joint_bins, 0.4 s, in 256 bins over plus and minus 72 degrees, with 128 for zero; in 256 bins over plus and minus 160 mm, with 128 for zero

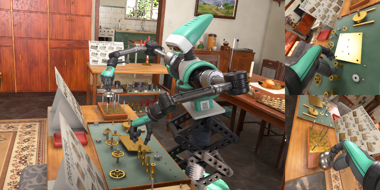R joints 134 55 -120 99 125 -51 -37, 558 -163 133, -1 -1 -100, 39 92 -2, 17, tips 16 30 124, 24 61 125, 6 63 125, -10 41 57, -22 41 52. L joints 64 109 -62 97 134 -53 -60, 432 517 89, 1 0 -100, -82 58 -1, 31, tips 15 -24 124, 23 -70 125, 6 -70 125, -10 -40 66, -21 -39 60. Torso joints 133. Base. Camera 595 1578 595, -14 -95 -27, -99 12 8

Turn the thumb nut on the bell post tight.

148 127 110 151 70 138 236 5 128 128 128 128 128 128 128 128 128 127 129 127 128 128 128 128 129 128 129 128 128 128 83 128 128 128 128 128 128 128 128 128 128 128 128 128 128 128 127 128 128 128
